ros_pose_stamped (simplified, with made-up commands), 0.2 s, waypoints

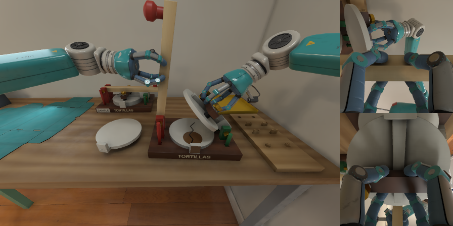R 525 -21 160, -14 70 -70, -80 33 50, 36, tips 0 -23 123, 24 0 122, 0 26 123, -26 0 123. L 490 127 264, 22 -97 -12, 71 7 70, 36, tips 0 24 122, 25 0 122, 0 -25 122, -25 0 122. Base. Head 14 31. Camera 164 22 326, 83 21 -52, 25 -97 0
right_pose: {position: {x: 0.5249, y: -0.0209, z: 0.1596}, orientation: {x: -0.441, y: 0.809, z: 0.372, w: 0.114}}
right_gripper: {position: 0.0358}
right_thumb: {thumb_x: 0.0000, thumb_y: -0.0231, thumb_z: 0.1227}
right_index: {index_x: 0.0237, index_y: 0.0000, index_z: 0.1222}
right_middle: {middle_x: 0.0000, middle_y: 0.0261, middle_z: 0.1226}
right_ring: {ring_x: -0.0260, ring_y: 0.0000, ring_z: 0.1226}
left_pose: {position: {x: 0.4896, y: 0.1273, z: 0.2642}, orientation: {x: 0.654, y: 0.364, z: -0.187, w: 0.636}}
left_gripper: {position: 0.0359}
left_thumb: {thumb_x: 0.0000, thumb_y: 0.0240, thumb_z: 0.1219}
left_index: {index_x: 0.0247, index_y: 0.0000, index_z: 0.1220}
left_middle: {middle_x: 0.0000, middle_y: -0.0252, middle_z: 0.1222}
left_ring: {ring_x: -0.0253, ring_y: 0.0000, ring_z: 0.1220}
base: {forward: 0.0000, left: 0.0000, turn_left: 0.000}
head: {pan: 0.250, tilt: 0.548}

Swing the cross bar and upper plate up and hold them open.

right_pose: {position: {x: 0.5277, y: -0.0357, z: 0.1700}, orientation: {x: -0.426, y: 0.781, z: 0.436, w: 0.132}}
right_gripper: {position: 0.0212}
right_thumb: {thumb_x: 0.0000, thumb_y: 0.0037, thumb_z: 0.1070}
right_index: {index_x: -0.0105, index_y: 0.0000, index_z: 0.0995}
right_middle: {middle_x: 0.0000, middle_y: -0.0107, middle_z: 0.0990}
right_ring: {ring_x: 0.0110, ring_y: 0.0000, ring_z: 0.0989}
left_pose: {position: {x: 0.4908, y: 0.1189, z: 0.2636}, orientation: {x: 0.669, y: 0.373, z: -0.182, w: 0.617}}
left_gripper: {position: 0.0222}
left_thumb: {thumb_x: 0.0000, thumb_y: -0.0004, thumb_z: 0.1082}
left_index: {index_x: -0.0102, index_y: 0.0000, index_z: 0.1000}
left_middle: {middle_x: 0.0000, middle_y: 0.0097, middle_z: 0.1001}
left_ring: {ring_x: 0.0097, ring_y: 0.0000, ring_z: 0.1000}
base: {forward: -0.0007, left: 0.0000, turn_left: 0.001}
